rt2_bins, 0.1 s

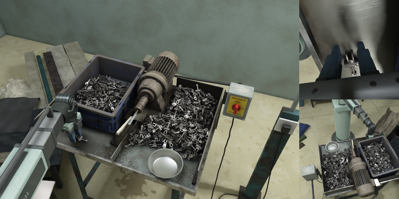R 666 179 14, 0 0 -100, 100 0 0, 31. Camera 54 -444 965, 69 28 -67, 38 -93 0

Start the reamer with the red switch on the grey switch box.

0 128 128 134 128 128 128 170
